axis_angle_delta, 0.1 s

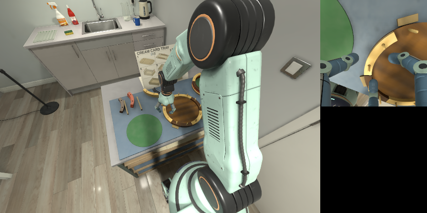R 427 -15 93, -1 0 -100, 0 -100 0, 59, tips 0 -38 147, 32 19 147, -33 18 147. Base. Head -22 53. Camera 38 180 696, 56 -22 -80, -37 -93 0

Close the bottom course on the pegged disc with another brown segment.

position: 0.0 0.2 0.0; rotation: -1.00 -0.04 0.02 0.1; gripper: 6.0; thumb: 0.0 -0.1 0.0; index: 0.0 0.0 0.0; middle: 0.0 0.0 0.0
base: 0.0 2.1 -0.1
